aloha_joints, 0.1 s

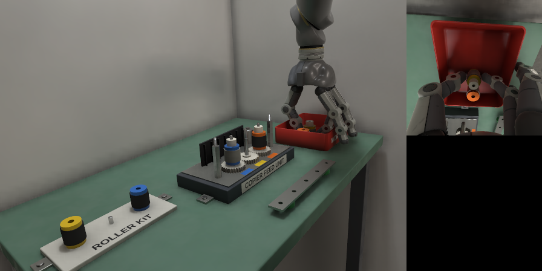R joints 8 59 -41 69 16 77 96, 654 -341 33, 0 0 -100, -98 -22 0, 33, tips 0 -30 176, 30 95 177, 0 26 178, -30 94 177. Torso joints 687. Camera 180 319 276, 79 -54 -30, -58 -81 -9
[0.137, 1.024, -0.710, 1.212, 0.283, 1.338, 1.669, 0.22, 0.000, -0.030, 0.176, 0.030, 0.095, 0.177, 0.000, 0.026, 0.178, -0.030, 0.094, 0.177, 0.687]

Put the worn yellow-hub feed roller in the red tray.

[0.137, 1.024, -0.710, 1.211, 0.283, 1.338, 1.669, 0.26, 0.000, -0.032, 0.176, 0.030, 0.114, 0.167, 0.000, 0.030, 0.178, -0.030, 0.114, 0.166, 0.687]
